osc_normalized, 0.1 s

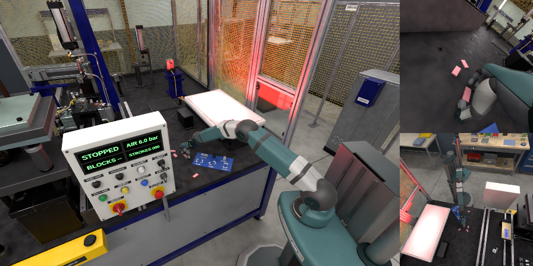R 551 -548 -4, 11 8 -99, 50 -87 -1, 28, tips 16 17 107, 16 76 108, 7 44 74. Base. Camera 501 415 871, -5 -81 -58, -100 7 -1

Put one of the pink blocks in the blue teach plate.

[0.000, 0.000, 0.000, 0.000, 0.000, 0.000, 0.51, 0.007, 0.033, -0.003, 0.010, -0.034, 0.000, 0.000, 0.000, 0.000, 0.000, 0.000, 0.000]
